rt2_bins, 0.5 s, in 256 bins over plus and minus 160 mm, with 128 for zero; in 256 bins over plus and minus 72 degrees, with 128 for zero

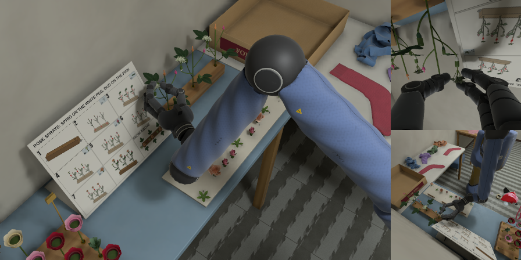R 517 -985 208, 13 -99 4, 98 14 13, 17, tips 0 -24 176, 15 21 177, -15 11 179. Base. Camera 730 -60 1183, -22 -58 -78, -94 35 0

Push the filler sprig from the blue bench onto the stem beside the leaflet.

0 132 130 126 124 142 128 252 128 128 128 128 128 128 128 128 128 128 128 128
